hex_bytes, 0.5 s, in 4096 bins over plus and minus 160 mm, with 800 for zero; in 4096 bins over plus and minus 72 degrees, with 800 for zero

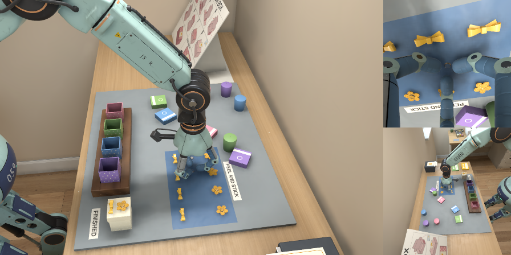R 8 657 583, 0 100 0, 55 0 83, 18, tips 0 -17 132, 14 8 132, -15 8 132. Base. Camera 673, 1 66 75, 100 -1 0

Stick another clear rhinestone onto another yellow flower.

804804878800800800DEF80080080080080380D800800800800800800
